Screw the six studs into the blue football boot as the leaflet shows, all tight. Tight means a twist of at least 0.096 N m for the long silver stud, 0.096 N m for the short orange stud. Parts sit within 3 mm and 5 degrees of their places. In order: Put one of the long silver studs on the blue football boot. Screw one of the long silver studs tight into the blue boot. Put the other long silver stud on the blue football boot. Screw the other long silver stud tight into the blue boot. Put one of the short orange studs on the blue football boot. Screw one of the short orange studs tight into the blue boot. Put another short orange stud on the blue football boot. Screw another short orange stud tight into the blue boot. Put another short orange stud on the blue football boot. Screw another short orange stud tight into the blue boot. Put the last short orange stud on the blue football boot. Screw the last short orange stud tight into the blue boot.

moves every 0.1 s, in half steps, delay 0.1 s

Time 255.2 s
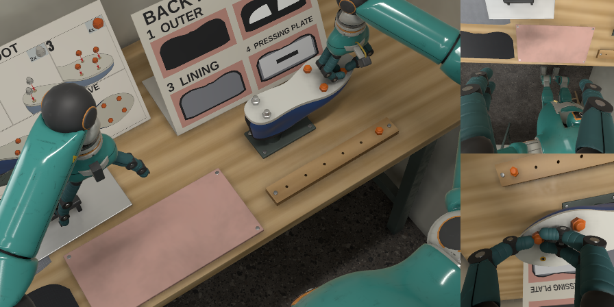C558 R550813494500600500409500459007t500487629i512511630m488511632e609769451 L440758395500600500586500551126t500575645i512426647m488426647e415734334

R500502500500616500500
R500502500500616500500
R499500502500618500500e503496497
R499500502499616502500
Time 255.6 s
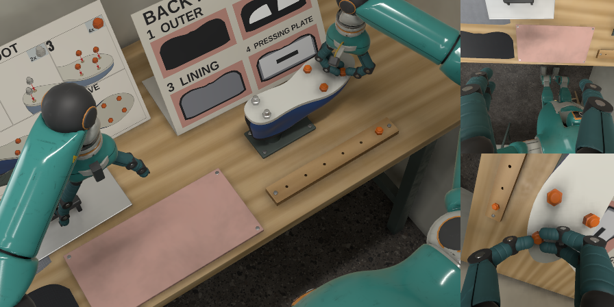C558 R550813494500600500410500544007t500487629i512511630m488511632e609770451 L440757395500600500586500551126t500575645i512426647m488426647e415734334

R500500500499616502500
R500502500500618500500
R500502500500616500500
R500502500500616500500e503496499
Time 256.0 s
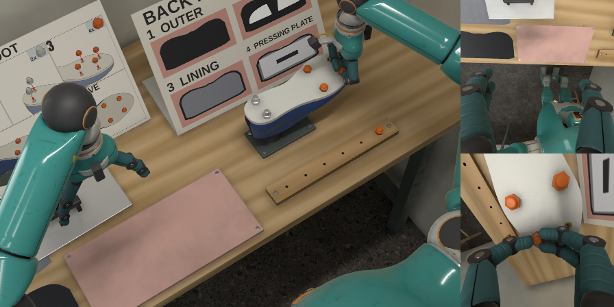C558 R550813494500600500486500599007t500486629i512510631m488510632e609770451 L440758396500600500586500551126t500575645i512426647m488426647e415734334

R499500502500618500500
R499500502500616500500
R499500502500616500500
R499500502500616500500
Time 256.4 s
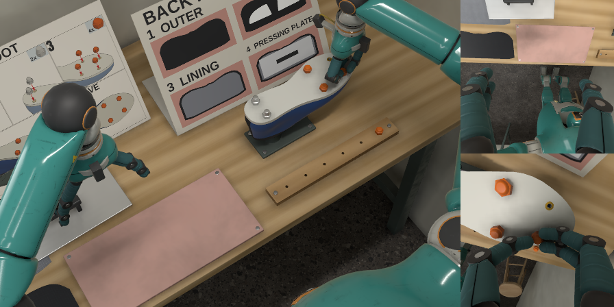C558 R550813494500600500559500581007t500486629i512510631m488510632e609770451 L440758395500600500586500551126t500575645i512426647m488426647e415734334

R499500502500618500500e500496500
R499500502500616500500
R499500502499608502500m500495497
R499500502499568502500
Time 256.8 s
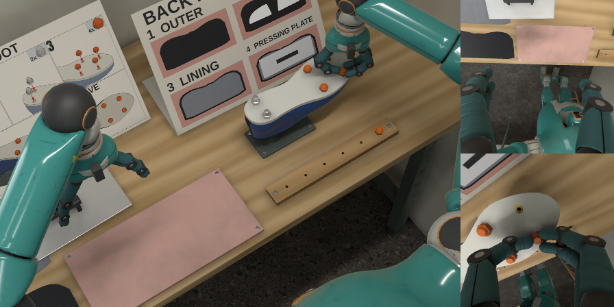C558 R550813494500600500600500496007t500486629i512510631m488510632e609769451 L440758395500600500586500551126t500575645i512426647m488426647e415734334

R499500502500524500500
hold
hold
R499500502500498500500t500504498i500497498m500496498
R499500502500494500500t500501499i500499499m500499499
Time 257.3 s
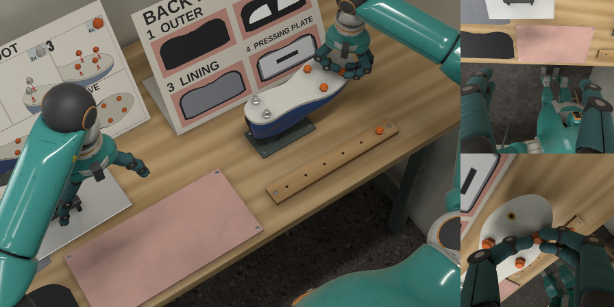C558 R550813494500600500597500476007t500486629i512510631m488510632e609770451 L440757395500600500586500551126t500575645i512426647m488426647e415734334

R499500502500490500500t500499500i500501500m500501500
R499500502500480500500t500498500i500502500m500502500
R499500502500442500500t500496500i500504500m500504500
R502502501500404500500t500495500i500505500m500505500e503496499
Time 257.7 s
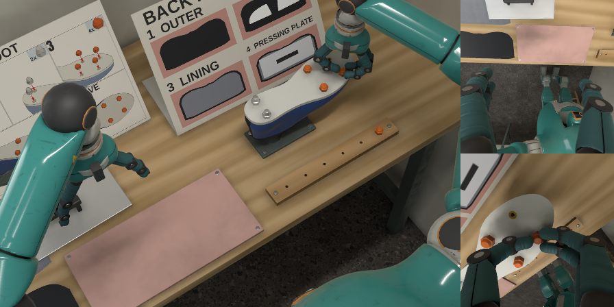C558 R550813494500600500599500484008t500485629i512511631m488511632e609770451 L440758395500600500586500551126t500575645i512426647m488426647e415734334

R502502501502386501500i500506500m500509499
R500500500500384500500m500506499
R501500498500384500500m500503499
R501498498500384500500
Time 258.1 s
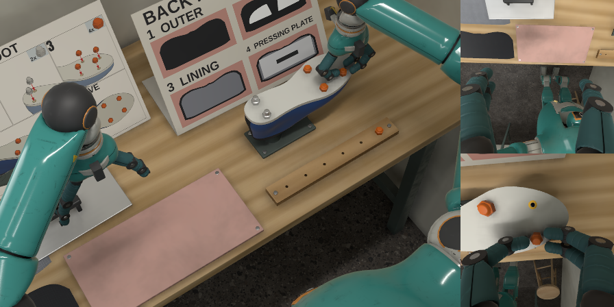C558 R550813495500600500587500549019t500481629i512516631m488518631e609770451 L440758396500600500586500551126t500575645i512426647m488426647e415734334

R500500500500384500500m500499500e503494499
R500502500500384500500
R502500501500384500500
R502500501500384500500
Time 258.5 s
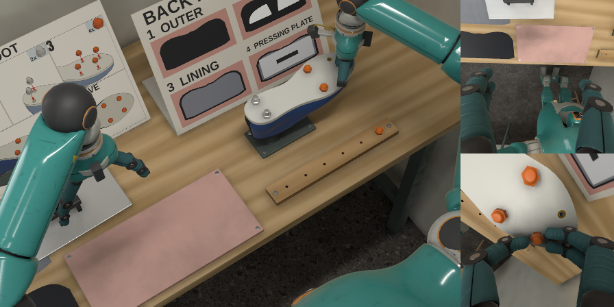C558 R550813494500600500508500600021t500480629i512518631m488518631e610769451 L440758395500600500586500551126t500575645i512426647m488426647e415734334

R500500500500384500500
R500500500500384500500
R500500500500384500500e497494501
R500500500500384500500
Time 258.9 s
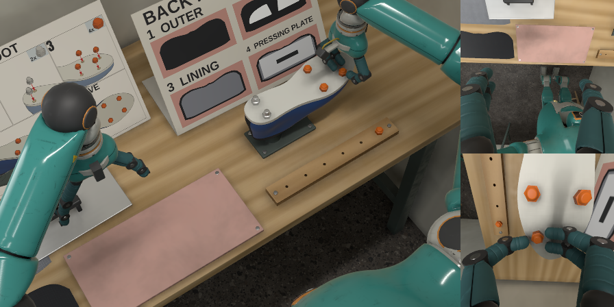C558 R550813494500600500429500570020t500480629i512518631m488518631e609770451 L440757396500600500586500551126t500575645i512426647m488426647e415734334

R501498503502384501500
R501502503502384501500
R500500500500384500500
R498500499501384498500e498496499
